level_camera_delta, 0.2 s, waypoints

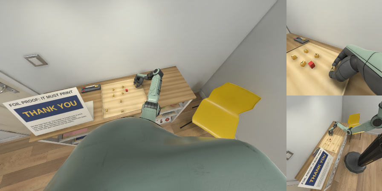R -72 763 590, -51 80 -33, -53 2 85, 7, tips 19 38 149, 21 75 150, 8 53 90, -13 48 79. Base. Camera 791, 0 85 52, 100 0 0

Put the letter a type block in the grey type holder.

R500499500500502500498t500501500i500499500m500500500r500500500 B500500500
